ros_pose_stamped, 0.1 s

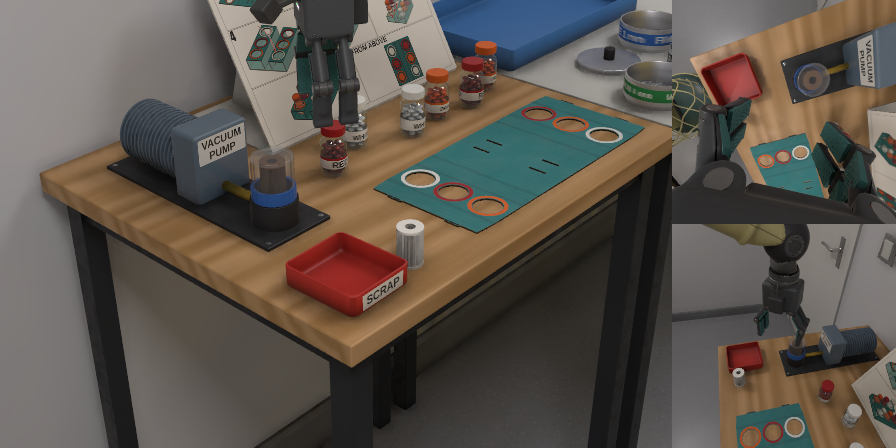R 875 9 179, 0 -1 -100, 87 -50 0, 88. Camera -9 778 697, 65 -57 -51, -67 -74 -3
pose: {position: {x: 0.8751, y: 0.0087, z: 0.1786}, orientation: {x: 0.866, y: 0.500, z: -0.003, w: 0.003}}
gripper: {position: 0.0885}

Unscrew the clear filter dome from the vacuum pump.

pose: {position: {x: 0.9121, y: 0.0252, z: 0.1703}, orientation: {x: 0.941, y: 0.338, z: 0.000, w: 0.004}}
gripper: {position: 0.0886}
